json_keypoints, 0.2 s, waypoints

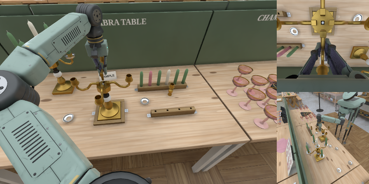R 783 -53 987, -1 0 -100, 27 96 0, 10. Base. Camera 232 -30 1353, 67 -26 -70, -36 -93 0
{"arm": {"points": [785.0, -53.5, 1107.1, 779.5, -67.6, 987.2, 787.4, -39.1, 987.1]}, "base": [0.0, 0.0, 0.000]}

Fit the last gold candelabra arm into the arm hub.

{"arm": {"points": [784.2, -55.5, 1101.0, 780.4, -64.1, 980.9, 785.6, -44.8, 981.0]}}
